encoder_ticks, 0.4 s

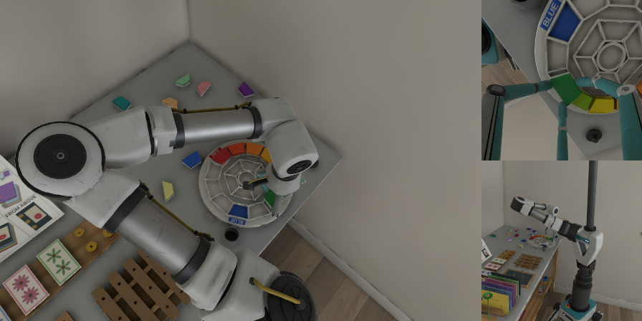R joints 132 39 66 137 -106 -70 -61, -53 -456 60, -10 -4 -99, -47 -88 8, 40, tips 0 -23 199, 28 16 201, -20 13 199. Torso joints 192. Base. Camera 178 -226 818, -20 -42 -88, -95 30 7
3547,2487,2802,3609,838,1246,1355,40,0,-23,199,28,16,201,-20,13,199,192,0,0,2048

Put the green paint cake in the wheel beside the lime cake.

3542,2497,2817,3608,847,1256,1371,25,0,-22,199,20,12,200,-16,14,198,192,0,0,2048
